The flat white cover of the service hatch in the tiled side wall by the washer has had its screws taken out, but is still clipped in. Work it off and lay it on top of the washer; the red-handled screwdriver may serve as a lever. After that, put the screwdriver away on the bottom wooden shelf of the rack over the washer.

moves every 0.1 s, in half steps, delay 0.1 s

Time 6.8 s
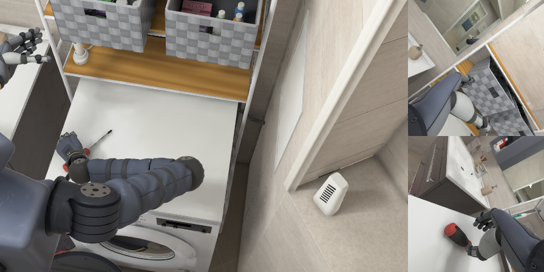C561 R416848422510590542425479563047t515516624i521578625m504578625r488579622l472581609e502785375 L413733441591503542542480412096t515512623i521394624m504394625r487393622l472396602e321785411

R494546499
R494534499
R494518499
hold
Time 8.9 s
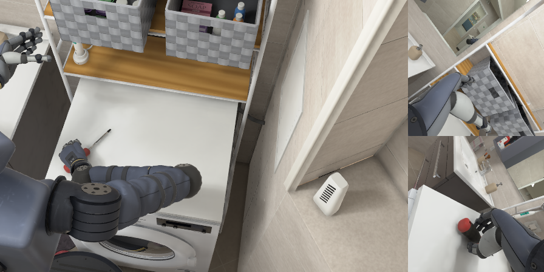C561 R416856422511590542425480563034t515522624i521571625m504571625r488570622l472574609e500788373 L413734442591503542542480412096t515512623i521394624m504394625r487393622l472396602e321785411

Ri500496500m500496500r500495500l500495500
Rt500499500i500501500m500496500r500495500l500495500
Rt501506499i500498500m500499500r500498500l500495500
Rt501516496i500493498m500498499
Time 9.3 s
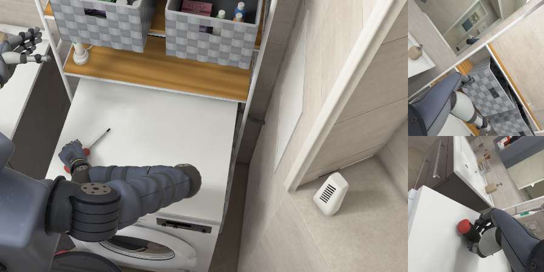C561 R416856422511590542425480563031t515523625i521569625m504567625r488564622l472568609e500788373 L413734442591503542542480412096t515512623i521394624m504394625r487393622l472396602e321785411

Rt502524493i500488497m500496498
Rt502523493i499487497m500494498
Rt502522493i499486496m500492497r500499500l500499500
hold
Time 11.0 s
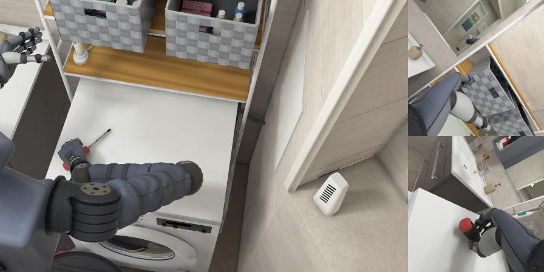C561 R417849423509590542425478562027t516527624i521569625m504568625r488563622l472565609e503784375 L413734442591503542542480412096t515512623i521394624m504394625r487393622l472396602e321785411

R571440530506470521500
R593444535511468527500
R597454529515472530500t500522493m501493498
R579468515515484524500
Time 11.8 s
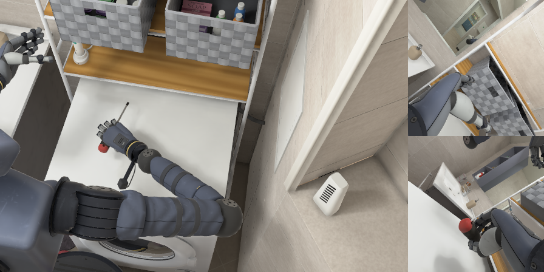C561 R447832432472578556423447535027t515527624i521569625m504568625r488563622l472565609e523778339 L413733441591504542542480412096t515512623i521394624m504394625r487393622l472396602e319785411

R548482505520506516500e476544423
R564478499528514521500e469548418
R579478495534522522500e459550419
R584478489536528522500
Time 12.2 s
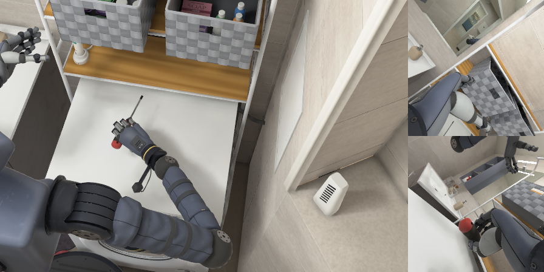C561 R461827433467562572434431530027t515527624i521569625m504568625r488563622l472565609e517787321 L412734442591503542542480412096t515512623i521394624m504394625r487393622l472396602e320785411

R582478487536532524500
R578478487536536522500
R572478488536538520500
R565476491534538520500
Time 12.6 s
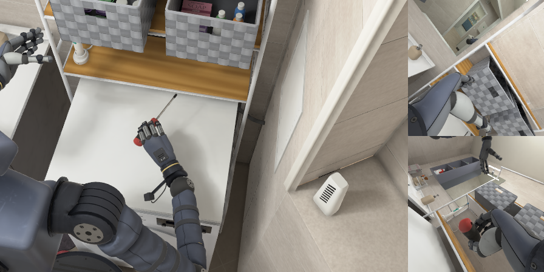C561 R481821431480535592454414523027t515527624i521569625m504568625r488563622l472565609e501798305 L414733441591504542542480412096t515512623i521394624m504394625r487393622l472396602e320785411

R563474493534538520500
R565470491534538520500
R568470489534538520500
R568468489534538520500
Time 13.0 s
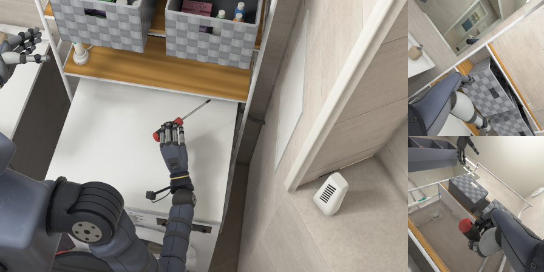C561 R497813429504509599472404510027t515527624i521569625m504568625r488563622l472565609e484808303 L412734442590503542542480412096t515512623i521394624m504394625r487393622l472396602e320785411

R566466489534538520500
R564464487534538520500
R560464485534538518500
R554462484534538518500e472524573
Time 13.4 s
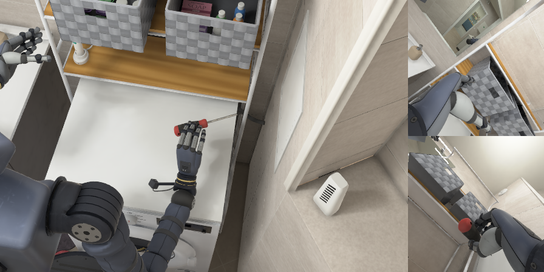C561 R514805426533487593487401491027t515527624i521569625m504568625r488563622l472565609e469815310 L413734442591504542542480412096t515512623i521394624m504394625r487393622l472396602e320785411

R548466483532534518500e492514568
R538470482530530515500e511508562
R534476482525526513500e526504553
R534484486515516508500e535500544
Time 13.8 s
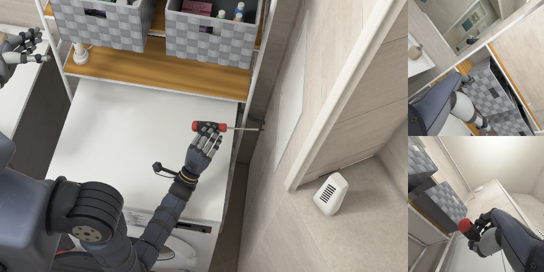C561 R525798421556473578494404471027t515527624i521569625m504568625r488563622l472565609e466817317 L412734442590503542542480412096t515512623i521394624m504394625r487393622l472396602e320785411

R531490489510508503500e538498540
R527496491e536496536
R519500496e533496532
R504500498500500500500e527496529
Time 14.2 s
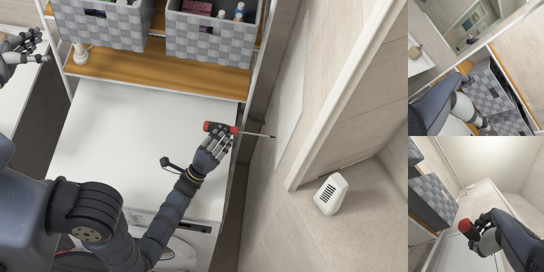C561 R532796420559471575495406468027t515527624i521569625m504568625r488563622l472565609e469817319 L413734442591504542542480412096t515512623i521394624m504394625r487393622l472396602e320785411

hold
R490498497
hold
R494498497498500502500
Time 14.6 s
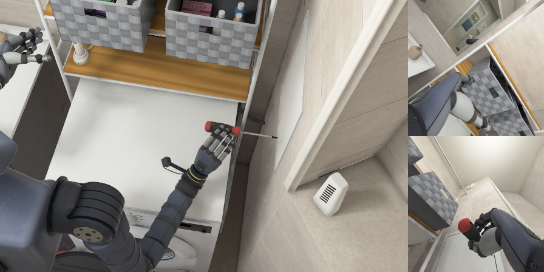C561 R532796420560471575495406468027t515527624i521569625m504568625r488563622l472565609e469817319 L413734442591504542542480412096t515512623i521394624m504394625r487393622l472396602e320785411

R499498492491498505500
R501498488487496509500
R502496486487496509500t501521494m500492497
R502496486489496507500
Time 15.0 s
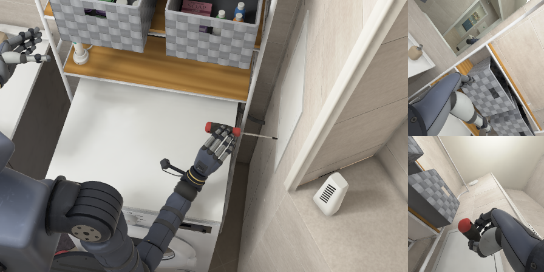C561 R533796418560481578501403475027t515527624i521569625m504568625r488563622l472565609e468816314 L413734442591503542542480412096t515512623i521394624m504394625r487393622l472396602e320785411

R505498489494498503500
R509500493496500502500
R506500499
R502500500
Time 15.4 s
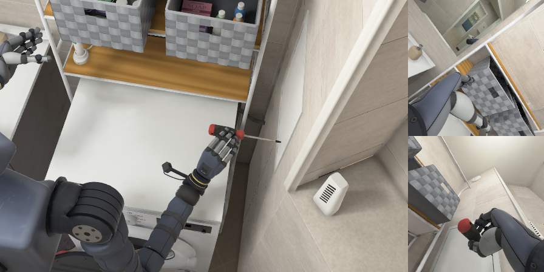C561 R536796417559485579503402479027t515526624i521568625m504567625r488563622l472565609e469815311 L413734442591504542542480412096t515512623i521394624m504394625r487393622l472396602e320785411

hold
hold
hold
R494500495
R496500498
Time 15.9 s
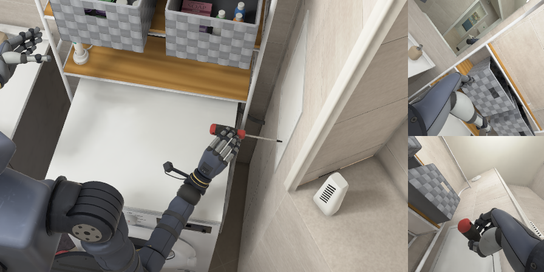C561 R536796417559485579503402479027t515526624i521568625m504567625r488563622l472565609e469815311 L413734442590504542542480412096t515512623i521394624m504394625r487393622l472396602e320785411

R500500500
R502500500
hold
hold
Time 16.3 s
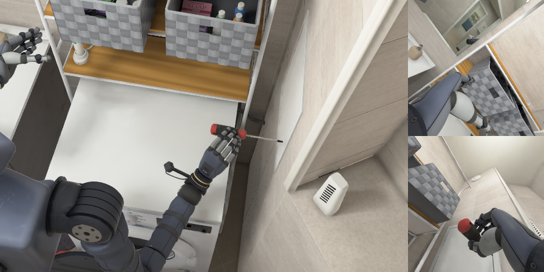C561 R537796417559485579503402479027t515526624i521568625m504567625r488563622l472565609e470815312 L413734442591504542542480412096t515512623i521394624m504394625r487393622l472396602e320785411

hold
hold
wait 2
R492500497
hold
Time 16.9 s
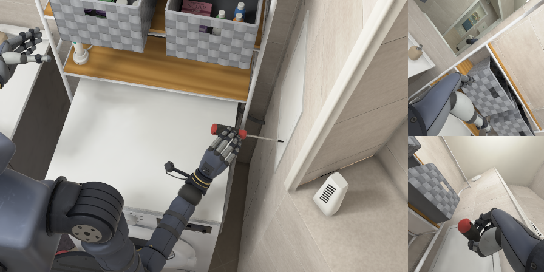C561 R537796417559485579503402479027t515526624i521568625m504567625r488563622l472565609e469815311 L413734442591503542542480412096t515512623i521394624m504394625r487393622l472396602e320785411

hold
R496500502
R498498502
R500498500
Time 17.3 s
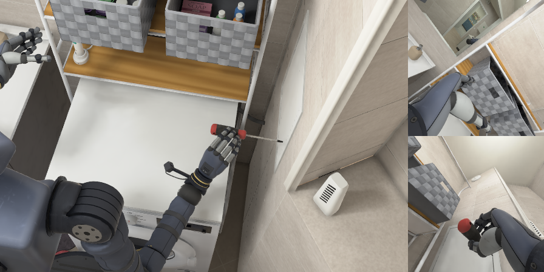C561 R537796417559485579503402479027t515526624i521568625m504567625r488563622l472565609e470815312 L413734442591504542542480412096t515512623i521394624m504394625r487393622l472396602e320785411

R502500498
R502500498
R500500496
R500500496
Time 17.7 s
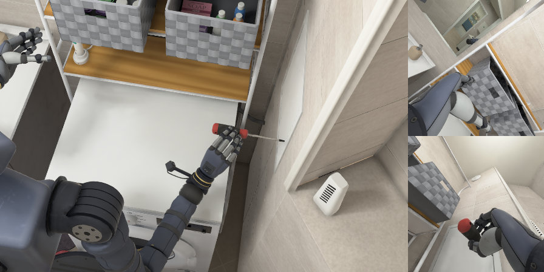C561 R538796418559485579503402479027t515526624i521568625m504567625r488563622l472565609e471815312 L413734442591504542542480412096t515512623i521394624m504394625r487393622l472396602e320785411

R500500496
R500500498
hold
hold
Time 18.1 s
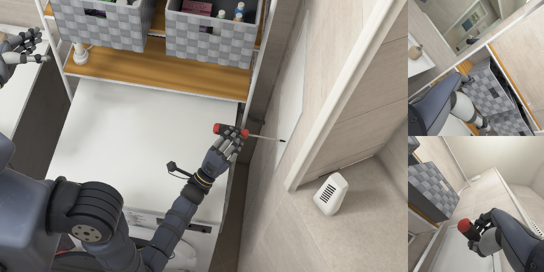C561 R539795418559485579503402479027t515526624i521568625m504567625r488563622l472565609e471815312 L412734442590503542542480412096t515512623i521394624m504394625r487393622l472396602e320785411

hold
R504502496
R509502493500498500500
R510502487500494500500
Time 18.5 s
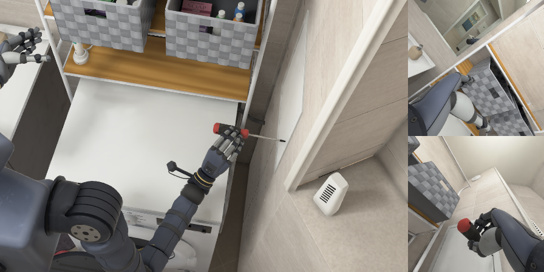C561 R539795418559485579503402479027t516526624i521568625m504567624r488563622l472565609e472815312 L412734442591503542542480412096t515512623i521394624m504394625r487393622l472396602e320785411

R508502481500490500500
R509502477500486500500
R509504477500486502500t498522493
R511504477500486502500
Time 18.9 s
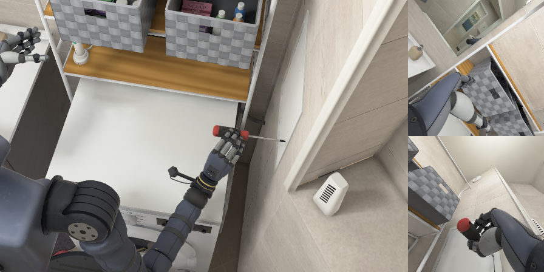C561 R539795414552484584504402479026t517526624i521568625m504567624r488563622l472565609e477812306 L412734442591503542542479412096t515512623i521394624m504394625r487393622l472396602e321785412

R510504479500488502500
R510504479500488500500
R510504479500488500500
R510504487500492502500
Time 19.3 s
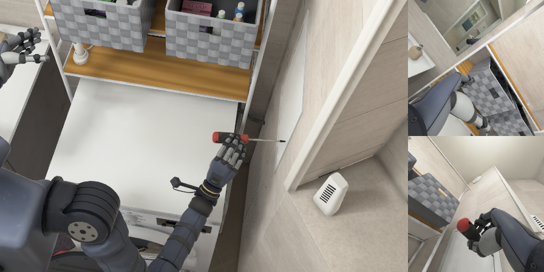C561 R539795410543484589506402480026t517526624i521568625m504567624r488563622l472565609e481808301 L412734442591503542542480412096t515512623i521394624m504394625r487393622l472396602e321785412

hold
R508504497
hold
hold
R509504493500498500500t496522493m500494499
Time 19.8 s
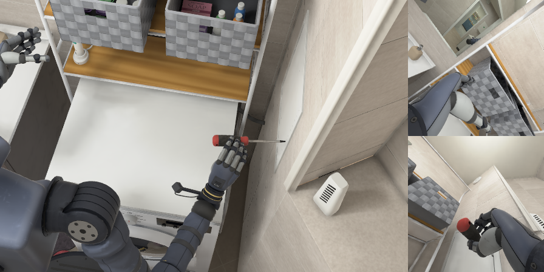C561 R539795409541485590507402480026t517526624i521568625m504567624r488563622l472565609e482808300 L412734442591503542542480412096t515512623i521394624m504394625r487393622l472396602e321785411

R511504487500494500500
R512506483500492502500
R512504485500492502500
R511504491
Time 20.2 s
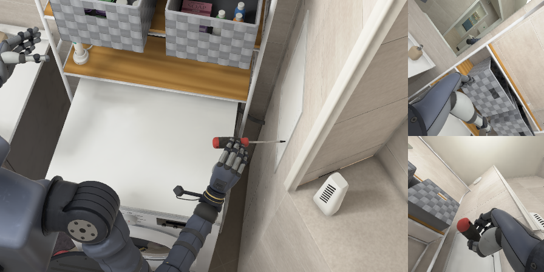C561 R539795407536484592508402480026t516526624i521568625m504567625r488563622l472565609e484805298 L412734442591503542542480412096t515512623i521394624m504394625r487393622l472396602e321785412

hold
hold
hold
R511504495500496500500
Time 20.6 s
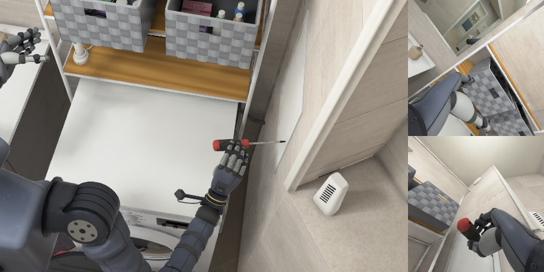C561 R539795406535484592509402480026t516526624i521568625m504567625r488563622l472565609e485805298 L412733442591503542542480412096t515512623i521394624m504394625r487393622l472396602e321785412

R511504487500492500500
R514504485498492502500
R514504485500492502500
R511504491t495522493
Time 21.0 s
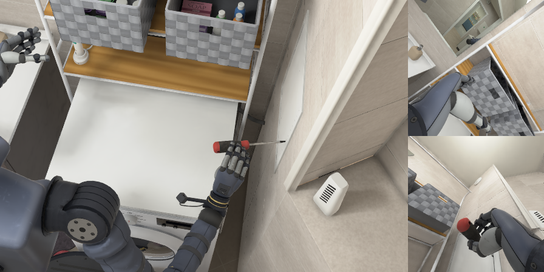C561 R540795404529485594510402481026t516526624i521568625m504567625r488563622l472565609e488802295 L412734442591503542542480412096t515512623i521394624m504394625r487393622l472396602e321785412

hold
hold
hold
R495504506500504500500
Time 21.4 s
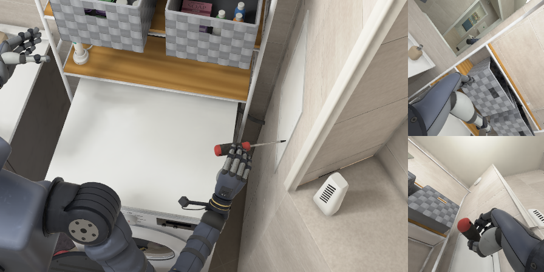C561 R540795403528484595510402481026t516526624i521568625m504567625r488563622l472565609e488802295 L412733442591503542542480412096t515512623i521394624m504394625r487393622l472396602e321785411

R487506513502510498500
R482506518502514496500
R479502524502518498500
R478500532502522498500
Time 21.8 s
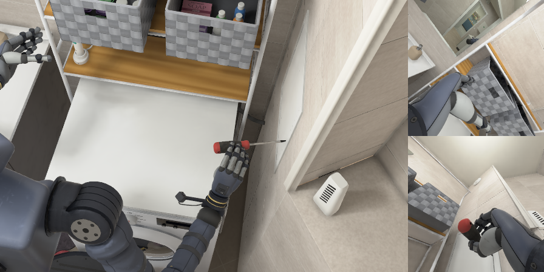C561 R539796407536483592508403479027t514526624i521568625m504567625r488563622l472565609e482807299 L414734442591504542542480412096t515512623i521394624m504394625r487393622l472396602e320785411

R480498536500528498500
R482498538500528498500
R486498535500524498500t503522494i500488497m501491497
R495500524500516500500
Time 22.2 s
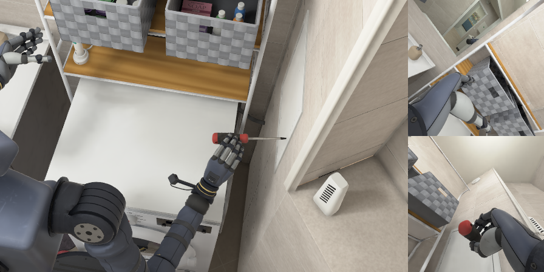C561 R537796414553482583502403477027t510527624i521568625m504568626r488563622l472565609e472814310 L413734442590503542542480412096t515512623i521394624m504394625r487393622l472396602e319785411

R505504511500510500500
hold
hold
Rt504522493
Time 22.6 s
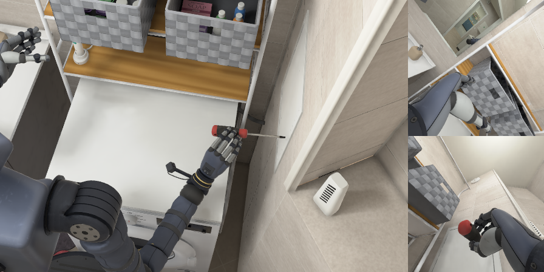C561 R538796417559482579501403477027t512526624i521568625m504568625r488563622l472565609e471815313 L412734442590503542542480412096t515512623i521394624m504394625r487393622l472396602e321785411

hold
hold
R488496501504500502500
R486494500509500505500
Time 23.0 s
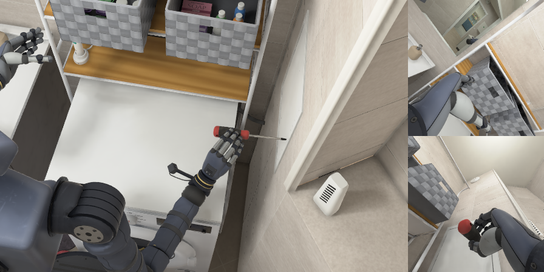C561 R539796417559482579501403477027t513526624i521568625m504568625r488563622l472565609e470815313 L413733442591504542542480412096t515512623i521394624m504394625r487393622l472396602e320785411

R488494501511500505500
R490494499509500505500
R494496497509500505500
R498498496510500503500
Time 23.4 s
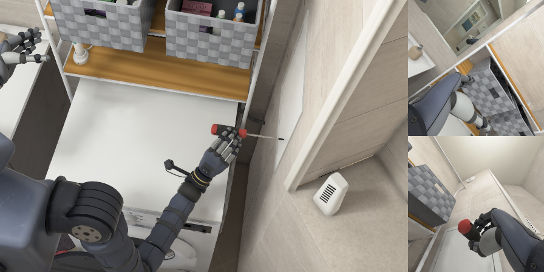C561 R537795417560479577506405469027t514527624i521568625m504568625r488563622l472565609e468817316 L412734442590503542542480412096t515512623i521394624m504394625r487393622l472396602e320785411

R500498498510500503500
R498496498509498505500
R496496498508498505500t503522493i499487497
R492496499506500503500
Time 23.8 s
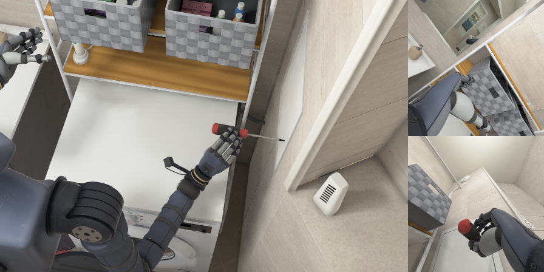C561 R538794417560475576509408463027t514527624i521568625m504568625r488563622l472565609e467817318 L413734442591504542542480412096t515512623i521394624m504394625r487393622l472396602e320785411

R492496499
R492498497502500500500
hold
hold
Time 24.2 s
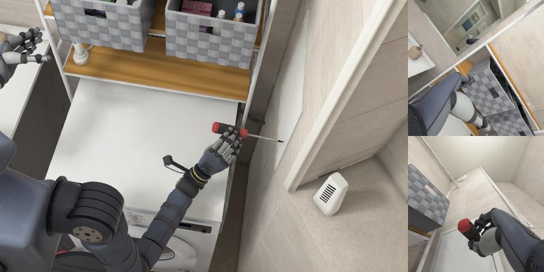C561 R537794417561474575510409460027t515527624i521568625m504567625r488563622l472565609e467817319 L413734442591503542542480412096t515512623i521394624m504394625r487393622l472396602e320785411

R498500498494500499500
R500498498490500501500
R500500498
R500500498
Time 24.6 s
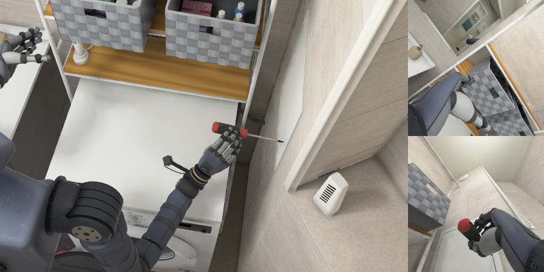C561 R538793417561478576511407464027t515527624i521568625m504567625r488563622l472565609e467817317 L413734442591504542542480412096t515512623i521394624m504394625r487393622l472396602e320785411

R500500498
R498500498
R498500498
R498498498
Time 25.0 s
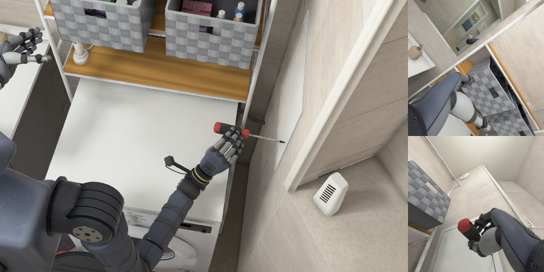C561 R539794417561478576511407464027t515527624i521568625m504567625r488563622l472565609e467817317 L413734442591504542542480412096t515512623i521394624m504394625r487393622l472396602e320785411

R500498496
R500500496
hold
hold
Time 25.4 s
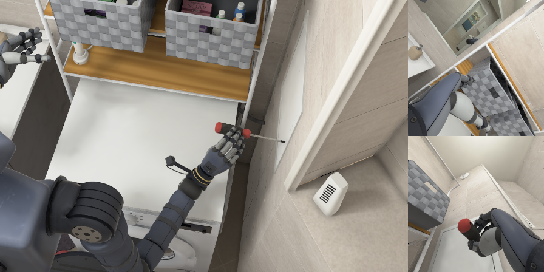C561 R540794417561478576511407464027t515527624i521568625m504567625r488563622l472565609e468817317 L413734442591503542542480412096t515512623i521394624m504394625r487393622l472396602e320785411

hold
hold
R496500498e536496522
R498500496500498500500e538494520
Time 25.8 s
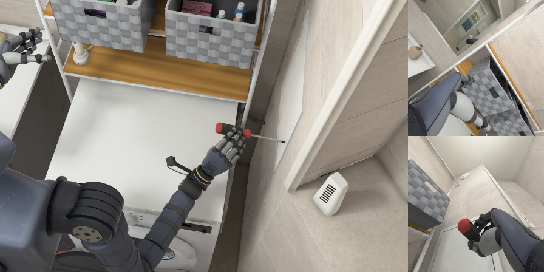C561 R540794417561478576511407464027t515527624i521568625m504567625r488563622l472565609e469817317 L413734442591504542542480412096t515512623i521394624m504394625r487393622l472396602e320785411

R499500490500492500500e537492514
R498500484500488500500e540490504
R498500482500486498500
R498500480500486498500
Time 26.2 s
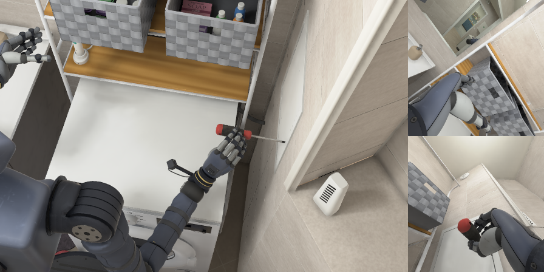C561 R540794415556478580513407465027t515527624i521568626m504567625r488563622l472565609e472815312 L413734442591503542542480412096t515512623i521394624m504394625r487393622l472396602e320785411

R498500480500486500500
R498500482500486500500
R498500482500486500500
R500500480500488500500
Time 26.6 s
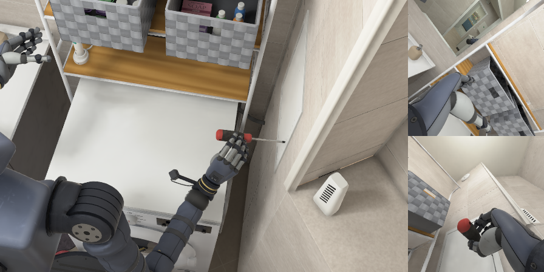C561 R541794411547478585516407467027t515527624i521568626m504567625r488563622l472565609e477812306 L413734442591503542542480412096t515512623i521394624m504394625r487393622l472396602e320785411

R498500486
hold
hold
hold
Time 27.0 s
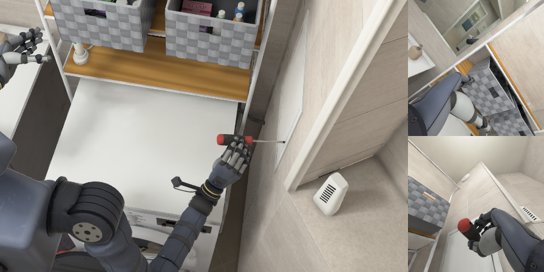C561 R541794409544478587518407467027t515527624i521568626m504567625r488563622l472565609e478811304 L413734442591504542542480412096t515512623i521394624m504394625r487393622l472396602e320785411

R490500513500510500500
R489500527500522500500
R488500533500526498500
R488500531500524498500
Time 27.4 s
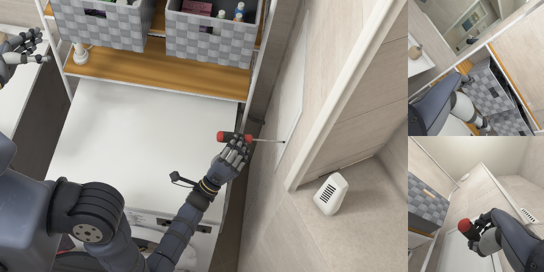C561 R541793413553478582514407465027t515527624i521568626m504567625r488563622l472565609e472815312 L413734442590504542542480412096t515512623i521394624m504394625r487393622l472396602e320785411

R490500517500516500500
R490500503
R482500496
R472500499
